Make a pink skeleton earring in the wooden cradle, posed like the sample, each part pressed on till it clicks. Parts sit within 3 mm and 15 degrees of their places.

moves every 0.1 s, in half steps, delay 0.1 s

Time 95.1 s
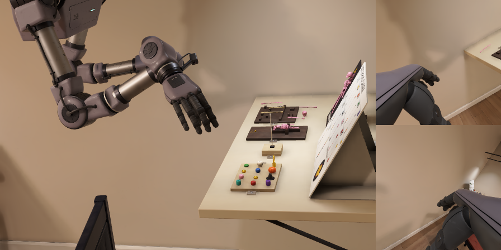C518 R500613594531594485526476407096t515488623i526605624m505606625r484606622l460602603e413614652 L477646801516599501475505403096t515512623i526395624m505394625r484394622l460398603e382612779

hold
R489512509503496503500 L510496516509504497500
R471530524506492506500 L523492541526512491500
R453546542510486509500 L534484563540520488500
R441556554513482512500 L546478573549528484500
R429560563516478516500 L558472569554538482500
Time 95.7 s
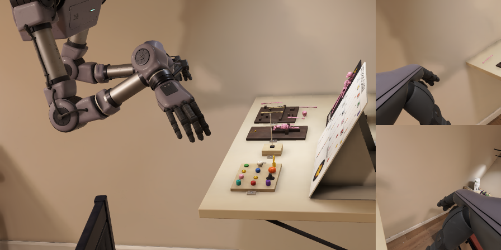C518 R492620600526596492535483408096t515488623i526605624m505606625r484606622l460602603e406616654 L483643811524595520466528410096t515512623i526395624m505394625r484394622l460398603e382612788

R421558571517476518500 L565470561558548483500
R413554575519474519500 L569474547561558486500
R409548580520472517500 L571482533562566490500
R413536575520474517500 L563496520559570500500
R419528571518474516500 L553512511556572509500
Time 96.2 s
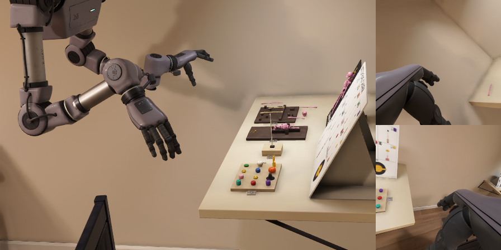C518 R469635621510599512557504418096t515488623i526605624m505606625r484606622l460602603e382619661 L502636826553571547437570466096t515512623i526395624m505394625r484394622l460398603e387603821

R432518562515478511500 L541528511551570516500
R441512553514482509500 L527542515550566522500
R462506534510488507500 L515548524546560527500
R486502512 L507550530543552530500
R499500502 L503544537537542529500
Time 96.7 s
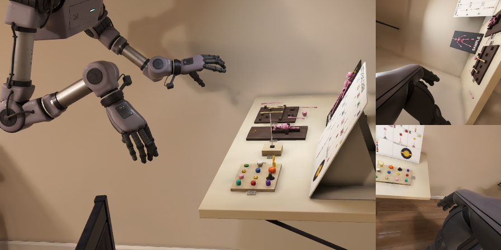C518 R453639635498597524568519429096t515488623i526605624m505606625r484606622l460602603e365616665 L511645830568561540427554541096t515512623i526395624m505394625r484394622l460398603e401584850

L498540539533532527500
L497524528521518519500
L498510512508508509500
hold
hold
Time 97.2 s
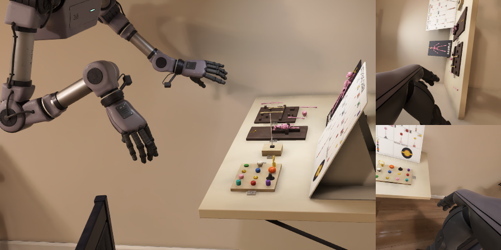C518 R453639635498597524568519429096t515488623i526605624m505606625r484606622l460602603e365616665 L511652837566564539431531565096t515512623i526395624m505394625r484394622l460398603e411572859

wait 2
B501499500
B506496500
B514490500
B524483501
B533476501
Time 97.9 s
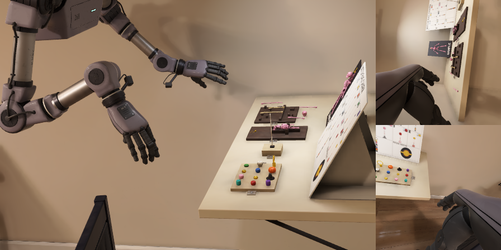C518 R455639633498597524568519429096t515488623i526605624m505606625r484606622l460602603e367616663 L513652835566564539431531565096t515512623i526395624m505394625r484394622l460398603e413572856

B540470501
B545466501
B549464501
B552462501
B551463502
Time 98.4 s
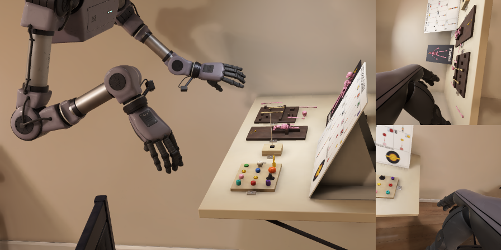C518 R473639611498597524568519429096t515488623i526605624m505606625r484606622l460602603e384616641 L530652813565564540430531565096t515512623i526395624m505394625r484394622l460398603e430572834

B549464502
B546466501
B541470501
B536474501
B527480501
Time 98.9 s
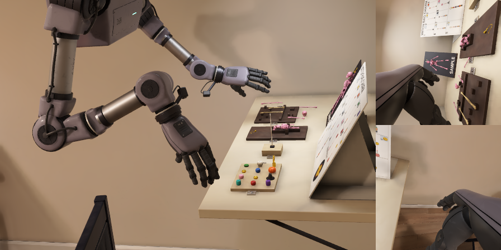C518 R494639586498597524569519430096t515488623i526605624m505606625r484606622l460602603e405616615 L550652788565564540430531564096t515512623i526395624m505394625r484394622l460398603e450572809

B517487500
B508494500
hold
hold
hold
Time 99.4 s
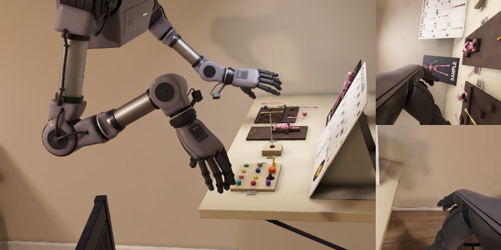C518 R501639578498597524569519430096t515488623i526605624m505606625r484606622l460602603e412616607 L556652780565564540430531564096t515512623i526395624m505394625r484394622l460398603e456572801

hold
hold
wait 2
Lm500510500r500504501
Lm500534493r502523499l503512505
Lm500555471r505557480l509542503
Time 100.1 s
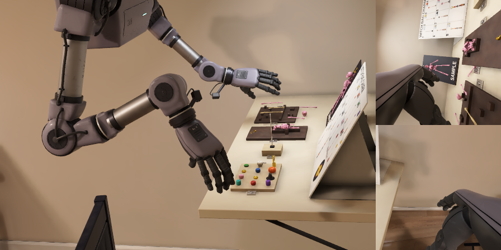C518 R501639578498597524569519430096t515488623i526605624m505606625r484606622l460602603e412616607 L556652780565564540430531564096t515512623i526395624m505401625r484397622l460398603e456572801

Li500501500m500548457r504559455l512561479
Lm500525462r502536450l509547455
Ll503520457
Lm500502493r500500486
Lm500501495l500500493
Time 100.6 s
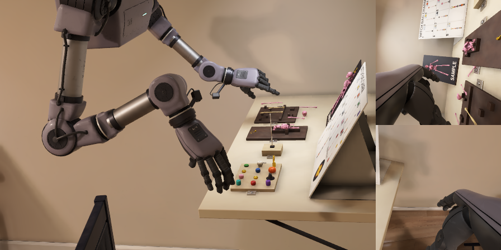C518 R501639578498597524569519430096t515488623i526605624m505606625r484606622l460602603e412616607 L556652780565564540430531564071t515512623i526396624m505456578r489460570l473463564e456572801

L504498499500498500500t500498501i499506501l500500497
L517488499499492502500t500494501i499510501
L532476498499488504500t500491501i499512501
L544468496498484506500t500489501i499511498
L547466490496484511500t500489501i499510493
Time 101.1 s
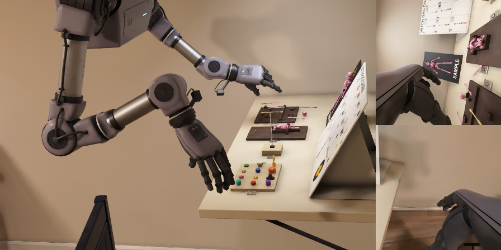C518 R501639578498597524569519430096t515488623i526605624m505606625r484606622l460602603e412616607 L561649780561566544425530559059t515506624i525408626m505457574r489460567l473463560e457573800

L546470484491488516500i499510488
L543478485488494517500t500496496i500509487
L540488494488496517500t500494492i499509491
L540498505488496517500t500492488i499509496
L537516515487494519500t500491486i499510499
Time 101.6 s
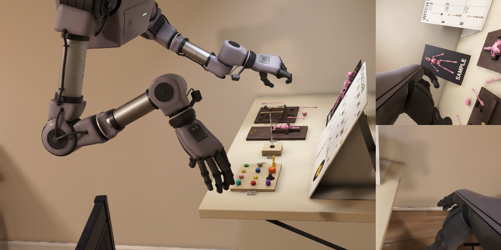C518 R501639578498597524569519430096t515488623i526605624m505606625r484606622l460602603e412616607 L573643778546579541416523550036t515492620i523425610m505457574r489460567l473463559e459581796

L531532521486494523500t500490491i499511500
L525546521484496528500t500490496i500505500
L516556514483500532500t500489499i500505500
L510564495478506535500t500490500i500504500
L504564474473512535500t500491500
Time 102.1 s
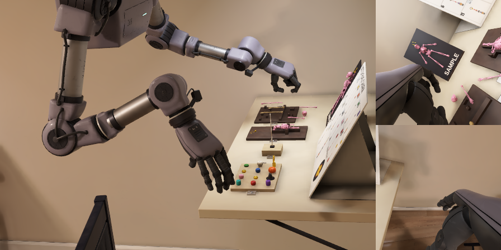C518 R501639578498597524569519430096t515488623i526605624m505606625r484606622l460602603e412616607 L579656782523593528411508546014t515476609i522437610m505457574r489460567l473463559e468590789

L503556453470520528500t500501499i500503499r500500499
L506548439466524520500t500505500i500501500
L508540439469522511500t500502500
L508536450478518503500t500497500i500499500
L504534468487510500500t500495500
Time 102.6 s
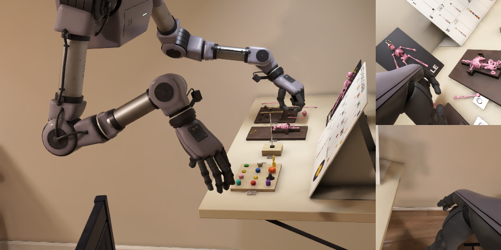C518 R501639578498597524569519430096t515488623i526605624m505606625r484606622l460602603e412616607 L580670767507600499420506560011t515474609i522440610m505457574r489460566l473463559e481597780

L501530484494504500500t500497499i500502499
L500516494497502501500t501492496i499508496m500500498r500500498l500499498
Lt500498500i500500501m500499500r500500501l500499500
Li500496502r500500501l500500501
Li500495502m500500501
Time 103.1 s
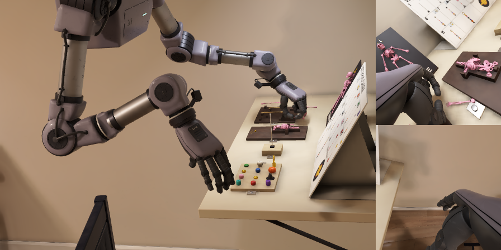C518 R501639578498597524569519430096t515488623i526605624m505606625r484606622l460602603e412616607 L580674763507600494423509563003t516467607i522442609m505456573r489460565l473462559e484600775

hold
hold
L499500502
hold
L499500502
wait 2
L495506496503500503500
L487512494506500506500
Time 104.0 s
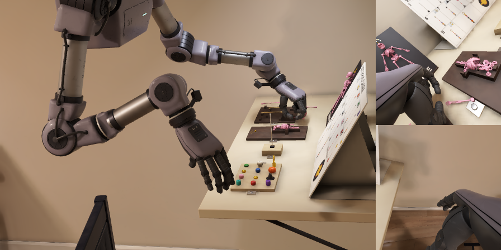C518 R501639578498597524569519430096t515488623i526605624m505606625r484606622l460602603e412616607 L580674764507600495423509563006t515468609i522439609m505457574r489460566l473462560e484600776

L486514491508500509500
L488512492508500509500
L496512494
L499514497
L499512502
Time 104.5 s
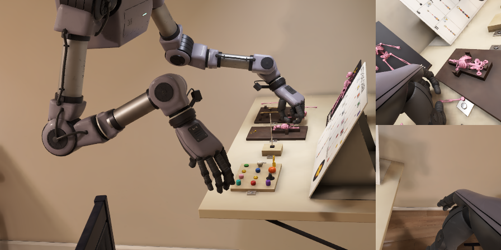C518 R501639578498597524569519430096t515488623i526605624m505606625r484606622l460602603e412616607 L577678762500600500422500563006t515468609i522439609m505457574r489460566l473462560e484603772

L500508500
hold
L500502500
Lt500499500
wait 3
Lt500496500i500503500
L500502500t500495500i500505500
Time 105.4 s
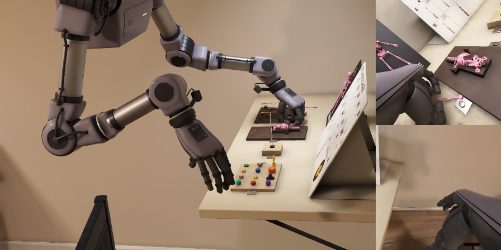C518 R501639578498597524569519430096t515488623i526605624m505606625r484606622l460602603e412616607 L577680762500600500422500563005t516468608i522439609m505457574r489460566l473462560e484603771

hold
L500502500i500505500
Lt500498500i500505500
Lt500498500i500505500
Lt500501499i500501499
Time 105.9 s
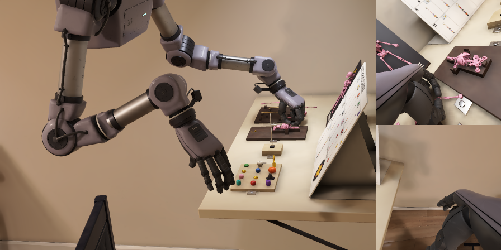C518 R501639578498597524569519430096t515488623i526605624m505606625r484606622l460602603e412616607 L577680762501600500422500563000t516463608i522446610m505457574r489460566l473462560e484603771

Lt501498498i500502497m500500498r500500498l500500498
Lt501496497i500504496m500500497r500500497
Lt501496499i500503499m500500497r500500497l500500497
Lt500498500i500502500m500500497r500500497
Lt500499501i500501500m500500497r500500497l500500498
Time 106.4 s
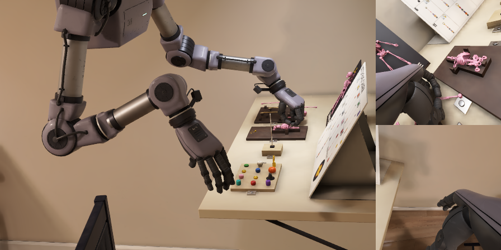C518 R501639578498597524569519430096t515488623i526605624m505606625r484606622l460602603e412616607 L577680762500600500422500563000t516462607i521447608m505457571r489460563l473462558e484603771

Lt500498500i500502499m500500497r500500497l500500498
Lm500500497r500499498l500500498
Ll500499498
L500498500t501497499m500499498r500499499
L500492500i500503498m500499498r500499498l500499499
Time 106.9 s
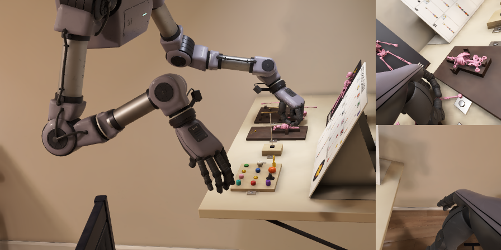C518 R501639578498597524569519430096t515488623i526605624m505606625r484606622l460602603e412616607 L577680762500600500422500563000t515463608i521447609m505456567r488459559l473462554e484603771

L500486500t501499500i500502499l500499499
L500484500m500500501r500500501
L500482500l500500501
L500480500t500499500
L500482500m500500501
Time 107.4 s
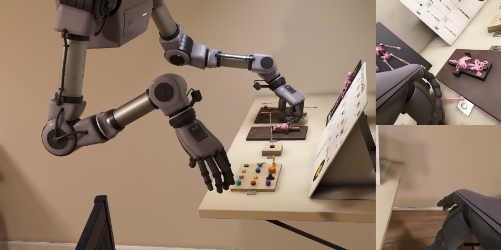C518 R501639578498597524569519430096t515488623i526605624m505606625r484606622l460602603e412616607 L577676762501600500422500563000t516462608i521447609m505456566r488458559l473461553e483602773

hold
hold
hold
L502486501501496498500
L501474503502490494500
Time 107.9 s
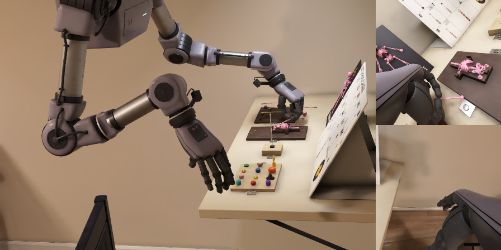C518 R501639578498597524569519430096t515488623i526605624m505606625r484606622l460602603e412616607 L577674762500600500422500563000t516462608i521447609m505456567r488458560l473461554e482601775

L501474503504484487500
L502482501504478480500
L502488501503476478500i500503498
L502492501504474476500t501498499i500504498l500500499
L504496501504474476500t501497499m500500499r500500499
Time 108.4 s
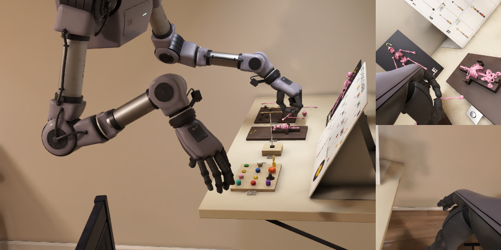C518 R501639578498597524569519430096t515488623i526605624m505606625r484606622l460602603e412616607 L578668763513599504414509550000t516462608i521447609m505456567r488458560l473461554e474601777

L504498501502474475500i500505498m500500498r500500498l500499498
L506498502499472478500t500496499i499505497m500500497r500499497
L504500501497470482500m500500497l500499498
L506502502494468487500t501495498i500506496
L508502503490468492500m500499499
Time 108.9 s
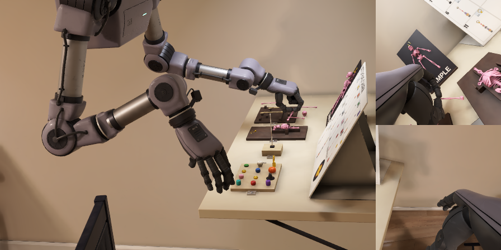C518 R501639578498597524569519430096t515488623i526605624m505606625r484606622l460602603e412616607 L580667764530595510407527526000t516461608i521447610m505456564r488457557l472460552e465607770

L511502504490468499500
L511504504488468504500t501496499i500505496r500500499
L511506504486468510500t501498500i500504497r500501500
L511508506487470515500t500499500m500501502r500501502l500501501
L511510506487472519500m500501503l500501502
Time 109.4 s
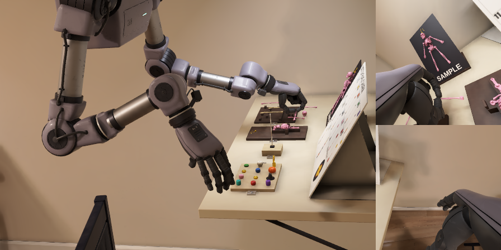C518 R501639578498597524569519430096t515488623i526605624m505606625r484606622l460602603e412616607 L582668764527596509404527494000t516461608i521447610m505455563r488458556l472460551e467611763

L509514505489472520500m500501503r500500502
L509518503492476516500r500500502l500500502
L506524500494480513500t501498499r500500501l500500501
L504528501496486507500t501498500
L504528501499490504500i500503498
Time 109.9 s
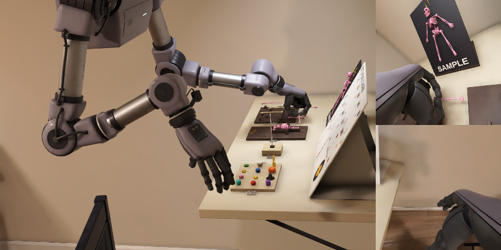C518 R501639578498597524569519430096t515488623i526605624m505606625r484606622l460602603e412616607 L584673765510599503406511469000t516461608i521447610m505456566r488458559l473461554e476613757

L502522501t500499500
L500516500m500500501
L499514502r500500501
L500512500
hold
